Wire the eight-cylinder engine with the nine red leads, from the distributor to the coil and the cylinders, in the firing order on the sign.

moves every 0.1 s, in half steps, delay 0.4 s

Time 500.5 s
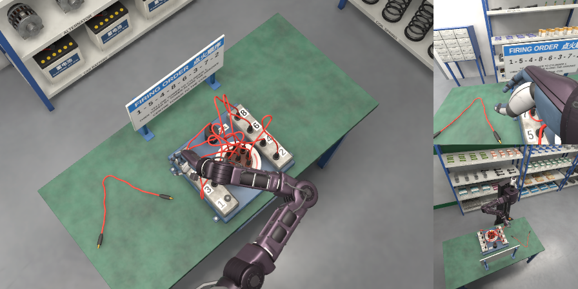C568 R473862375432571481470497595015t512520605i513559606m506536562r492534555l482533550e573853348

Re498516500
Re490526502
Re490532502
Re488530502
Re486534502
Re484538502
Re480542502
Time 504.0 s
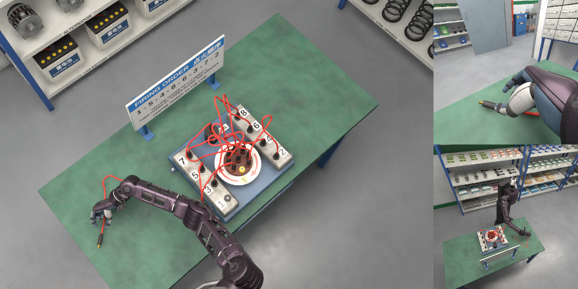C568 R402925337491571430401500513015t512520605i513559606m506536562r492534555l482533550e488889337

hold
hold
hold
R504498498
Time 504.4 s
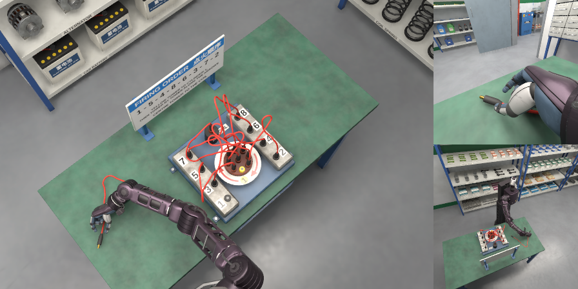C568 R402928336492571430401500511015t512520605i513559606m506536562r492534555l482533550e487889336

hold
hold
hold
R498506484498498500500
R496514472496498500500
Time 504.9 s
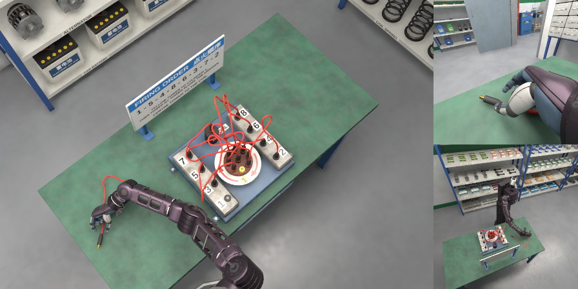C568 R402928336492571430401500512015t512520605i513559606m506536562r492534555l482533550e488889337

R496522464496498500500
R496526470496500500500t500503500i500499500
R498526480t500508499i500494499
R500524488t500502500i500499500
Ri500499500
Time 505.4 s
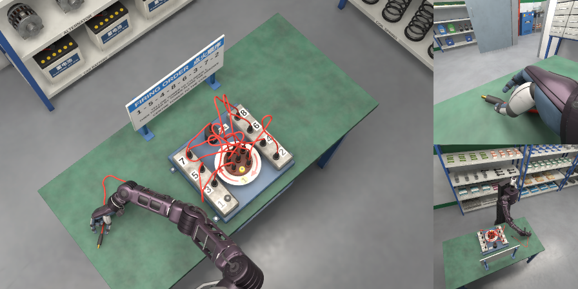C568 R402930333493570429401500511015t512520605i513559606m506536562r492534555l482533550e487891335

R502506496t500498500
R500500498
Rt500505500i500495500
Rt500504500
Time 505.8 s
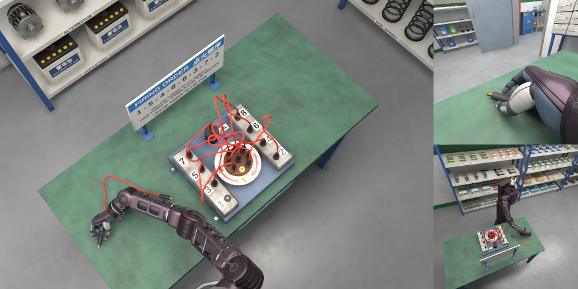C568 R401935330493569428401500511009t512524604i513556605m506536562r492534555l482533550e486892333

Rt500505500i500495500
Rt499505500i500498500
Rt499501500
Rt500506498i501492498
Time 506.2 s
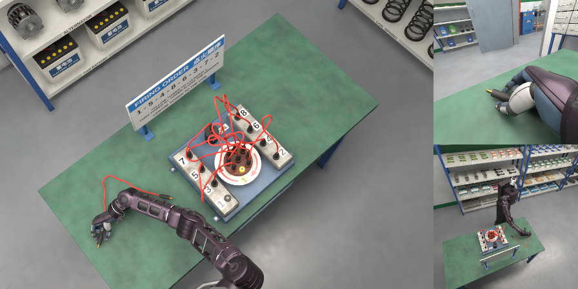C568 R401935330493569428401500511008t513525605i513554606m506536562r492534555l482533550e486892333

Rt500512496i502485496m500500498r500500498l500500498
Rt501513496i503484495m500500497
Rt500508498i501490497r500500497l501500498
Ri501492497m500500497l501500498
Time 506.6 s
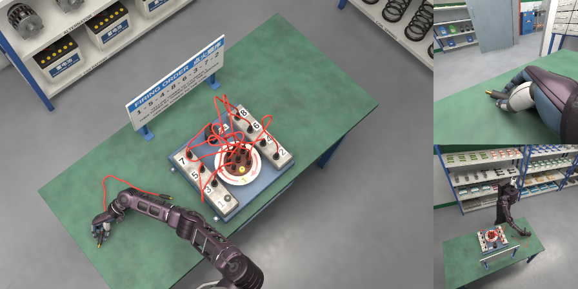C568 R401935330493569428401500511005t513527605i513553606m506536562r492534555l482533550e486892333

Rt500508498r500500498
Rm500500497r500500498l500500498
Rr500500498
hold
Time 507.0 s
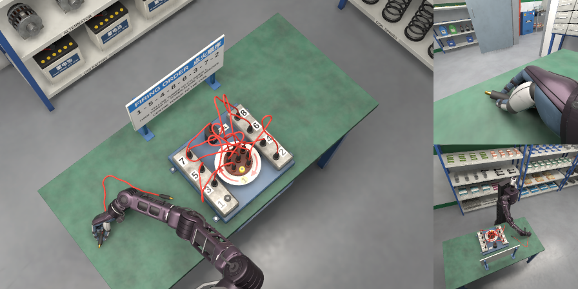C568 R401935330493569428401500511003t513527605i513550606m506536559r492534553l482533548e486892333

hold
R500474498504496500500t500512496i502488496m500501499r500501499l500501499
R502446498510492500500t501514495i503485495m500501498r500501498
R520416500522486500500t501515495l500501499
R544404500532480498500t502517494i503482493m500500498r500501498l500501499
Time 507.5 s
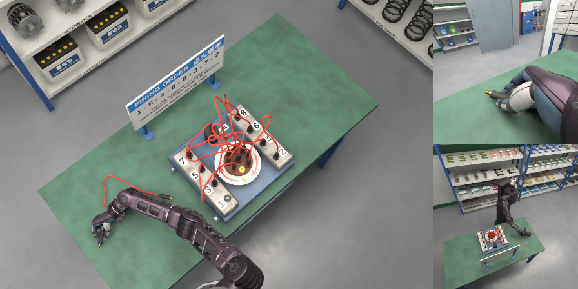C568 R401935330493569428401500511004t513527605i513551605m506537556r492534550l482533545e486892333

R576402502542474500500t502520492i503479491l500501499
R598410503548468502500t502523491i503477489l500501499e586456578
R612416505550466506500t503525489i505474488r499501499e596436583
R614420503550464506500t503528487i505472486e598422577
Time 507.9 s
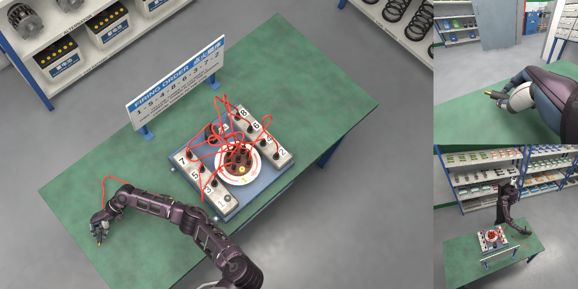C568 R405922331498577437400500503003t513528604i514550606m506537554r492535548l482534544e492890339

R616422503550464510500t504529486i506471485e598416563
R618426503550464512500e602422549
R624432507548464516500i505471484
R630442511548464518500
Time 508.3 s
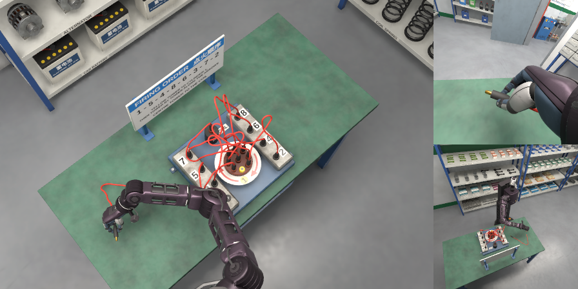C568 R424907333506594466402499482003t512528604i513550606m506537553r491536547l482535543e509880353

R636454517546466520500
R638466521542466522500
R640482525538468522500
R640496527536470522500
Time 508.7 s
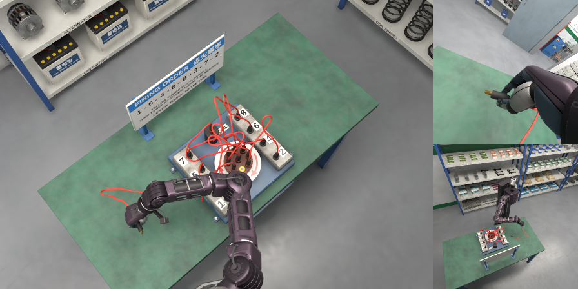C568 R447894336500600499408499460002t512529604i514550606m506537553r491536547l482535543e531867361

R638504529532472522500e657328403
R636506533532474522500e635360383
R630506537530478524500e617436375
R630510537528478526500e613500369
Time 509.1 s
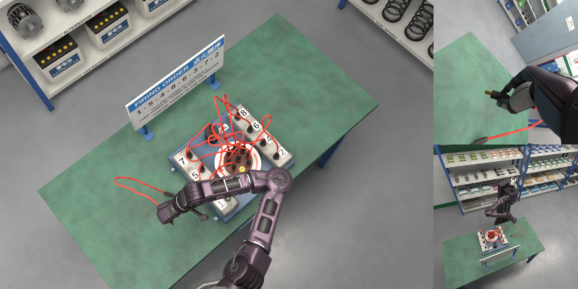C568 R473890341483596523419499442002t512529604i514550606m506537553r491536547l482535543e563846355

R632514535526476526500e601548367
R634514533526472528500
R630518537526470530500
R620526541526470532500
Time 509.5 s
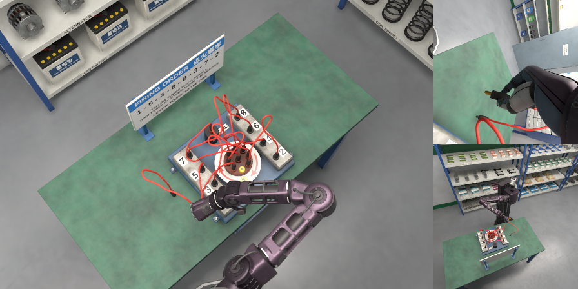C568 R498891348464586537429500430002t512529604i514550606m506537553r491536547l482535543e588829332

R576542544522474528500e510596466
R520554544516480522500e488602510
R474556540510484514500e476590536
R458548532508490510500e472568542
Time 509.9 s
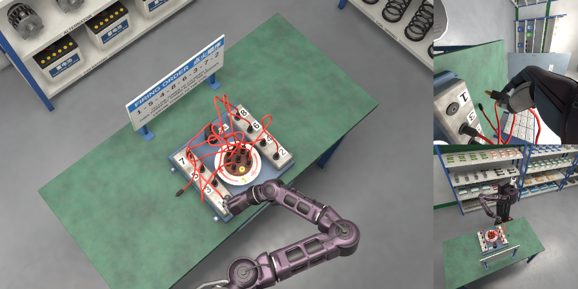C568 R522894355441569542442499419002t512529604i514550606m506537553r491536547l482535543e601845310

R468530518504494504500e480536530
R484514506
Rt504528487i505472485m500501499
Rt502520492i503479491l500500499
